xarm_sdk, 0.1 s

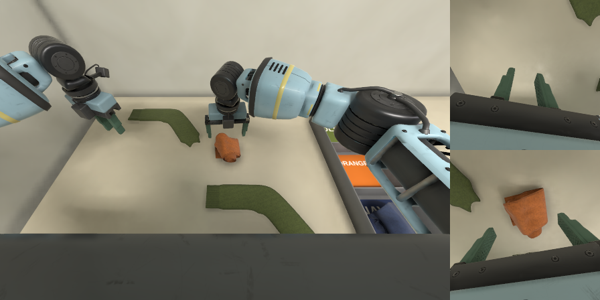R 560 -6 908, 6 1 -100, 8 -100 0, 110. L 523 344 974, 1 -1 -100, -33 -94 1, 36. Base. Head 0 54. Camera 166 0 1346, 59 0 -81, 0 -100 0
right.set_servo_cartesian([560.0, -6.1, 908.0, -179.8, -3.5, 4.3])
right.set_gripper_position(849)
left.set_servo_cartesian([523.0, 344.3, 974.0, 179.7, -0.6, -19.5])
left.set_gripper_position(281)
base.move(0.0, 0.0, 0.0)
head.move(0.0, 53.9)

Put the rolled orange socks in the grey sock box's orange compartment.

right.set_servo_cartesian([560.0, -8.1, 897.0, -179.8, -3.5, 4.3])
left.set_servo_cartesian([523.0, 344.3, 973.9, 179.7, -0.6, -19.5])
base.move(0.0, 0.1, 0.0)
